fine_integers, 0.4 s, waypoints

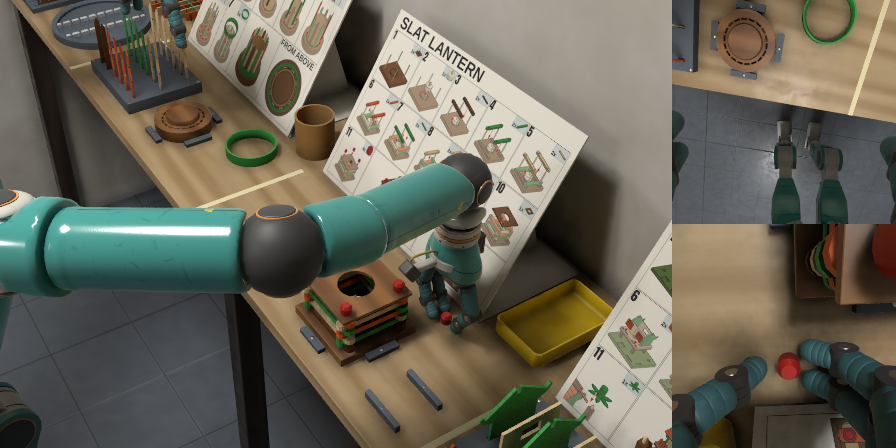R 595 -459 17, 0 0 -100, 12 99 0, 22, tips 0 -20 146, 12 19 147, -12 19 147. L 509 129 263, 0 0 -100, 0 -100 0, 126, tips 0 75 145, 12 -74 147, -12 -74 147. Base. Camera -110 -1078 953, 49 60 -64, 77 -63 0
59516,-45903,1716,-1939,-31351,-51,2214,0,-2009,14585,1151,1894,14662,-1152,1938,14684,50906,12931,26277,31413,10,7,12610,0,7513,14545,1152,-7406,14654,-1152,-7406,14654,0,0,0

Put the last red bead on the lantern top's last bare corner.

59511,-45903,1685,-1937,-31358,-50,1063,0,-1403,14580,1152,1394,14662,-1151,1338,14684,50902,12951,26262,31414,9,6,12610,0,7513,14545,1151,-7406,14654,-1151,-7406,14654,2,-1,0
